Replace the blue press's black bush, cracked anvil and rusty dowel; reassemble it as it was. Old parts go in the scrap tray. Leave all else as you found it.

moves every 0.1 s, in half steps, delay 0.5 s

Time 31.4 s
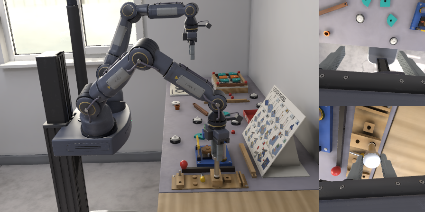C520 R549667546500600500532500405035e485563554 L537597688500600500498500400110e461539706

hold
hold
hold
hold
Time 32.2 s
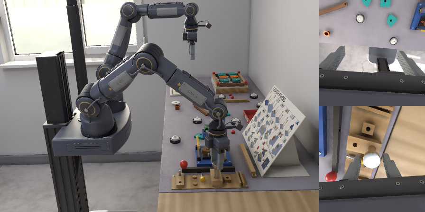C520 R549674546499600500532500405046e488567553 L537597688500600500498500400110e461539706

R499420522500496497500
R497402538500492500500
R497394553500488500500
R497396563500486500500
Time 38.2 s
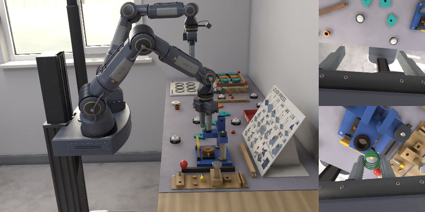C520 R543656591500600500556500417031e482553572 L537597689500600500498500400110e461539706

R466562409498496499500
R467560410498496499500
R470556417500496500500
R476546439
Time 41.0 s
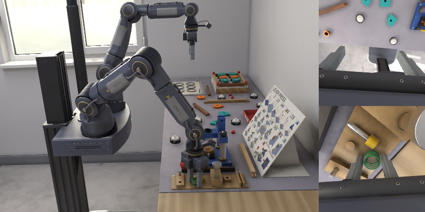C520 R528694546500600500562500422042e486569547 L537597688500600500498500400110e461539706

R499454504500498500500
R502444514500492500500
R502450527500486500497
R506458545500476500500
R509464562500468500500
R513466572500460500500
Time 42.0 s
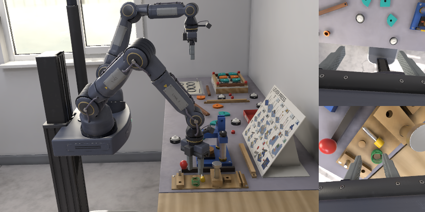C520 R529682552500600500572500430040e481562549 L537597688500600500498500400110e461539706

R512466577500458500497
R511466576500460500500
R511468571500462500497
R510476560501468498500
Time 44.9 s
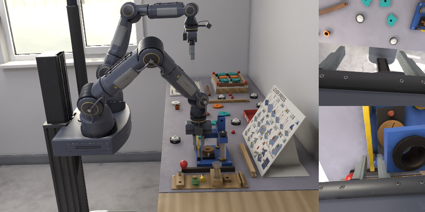C520 R536680592500600500600500497012e490564565 L537597688500600500498500400110e461539706

R499482502
R498464499
R496452489
R492452474
R486446449
R484438428
R489434414
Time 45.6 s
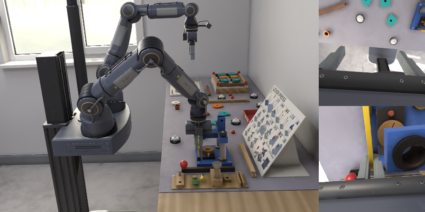C520 R536679592500600500600500497006e490563565 L537597688500600500498500400110e461539706

R501440413
R520452417
R541466426500500500500
R567480428
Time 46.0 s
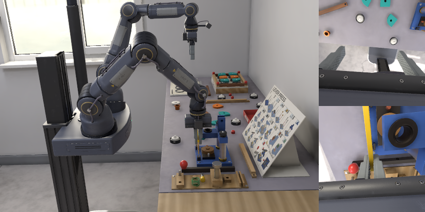C520 R535669587500600500600500497006e483557561 L537597689500600500498500400110e461539706

R585492431
R593496433
R594498435
R594500435
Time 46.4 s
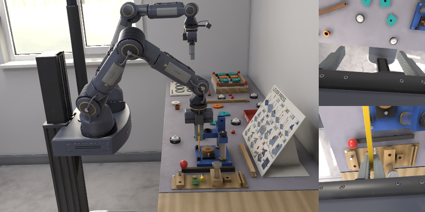C520 R535657569500600500600500497006e474553553 L537597688500600500498500400110e461539706

R589508439
R571528449
R548552466
R525576484
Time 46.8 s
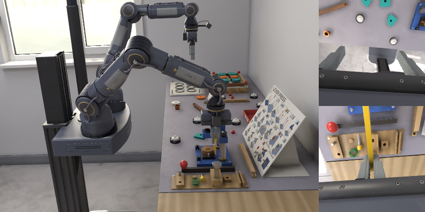C520 R552655555499600500600501497006e481562549 L538597688500600500498500400110e461539706

R509592494
R500582500
R497558500
R499528502
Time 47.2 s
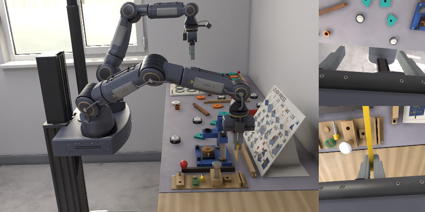C520 R569657543499600500600501497006e494579550 L538597688500600500498500400110e461539706

hold
hold
hold
hold
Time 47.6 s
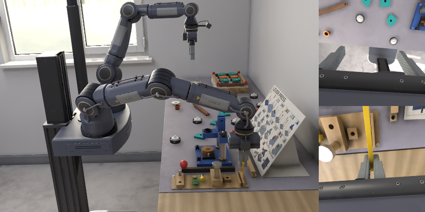C520 R573674541499600500600501497006e499591550 L537597688500600500498500400110e461539706

R497500500506500499500
R496504499508500499500
R497512498508500499500
R497514500
R497510500
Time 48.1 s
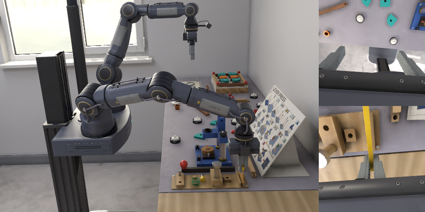C520 R573678541500600500600500497006e499593550 L537597688500600500498500400110e461539706

hold
hold
hold
R498504503497500500500
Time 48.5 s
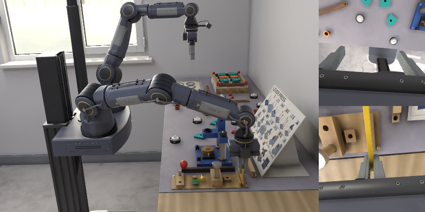C520 R573680540500600505600500497006e499594549 L537597688500600500498500400110e461539706

R498510503494500501500
R498512506494500501500
R498510503494500501512
hold
hold
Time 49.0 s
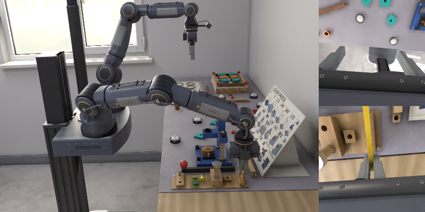C520 R573681540500600505600500497006e499595548 L537597688500600500498500400110e461539706

R497498500
hold
hold
hold
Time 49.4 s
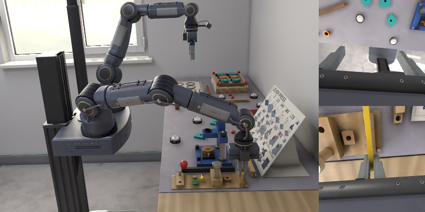C520 R573684541500600501600500497006e500596550 L537597688500600500498500400110e461539706

hold
hold
hold
hold
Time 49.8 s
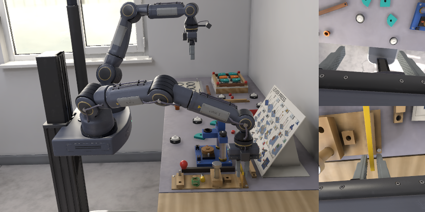C520 R573684541500600500600500497018e500596550 L537597688500600500498500400110e461539706

hold
hold
hold
R499478502
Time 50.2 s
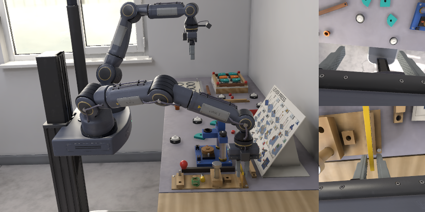C520 R573684541500600500600500497018e500596550 L537597688500600500498500400110e461539706

R498458503
R492450511502504497500
R483460522506510495540
R475474536513520490540
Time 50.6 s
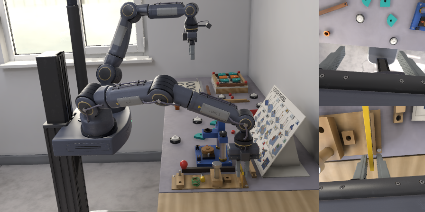C520 R573684541500600500600500497018e500596550 L537597688500600500498500400110e461539706

R468488549517526488540e462448471
R461494556518530486540
R461496558519530484540
R461496558519532484537
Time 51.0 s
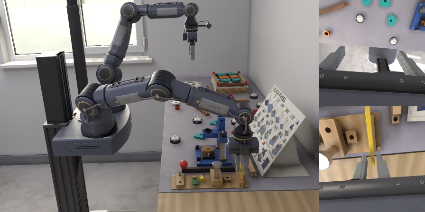C520 R572677542501600501600499495018e499592550 L537597688500600500498500400110e461539706

R460496560521532486500
R461494558521530486500
R462494557519530484500
R461494558520532483500
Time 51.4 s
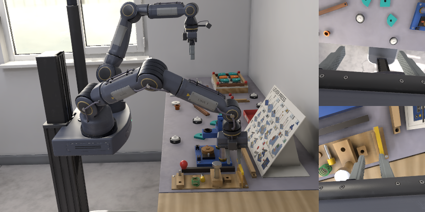C520 R566674552511599511597492477036e491580545 L537597688500600500498500400110e461538706

R461494558522532484500
R461494558521532486500
R461494558519530484500
R462494557519530484500
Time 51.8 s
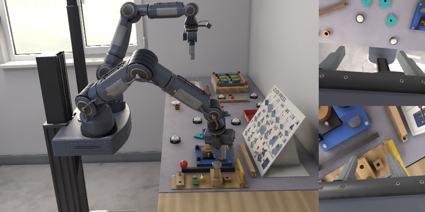C520 R558674563525594521588487454065e483570542 L537597688500600500498500400110e461538706

R461494556519532484500
R462492557520532483500
R462494557520532483500
R462494554521530486500
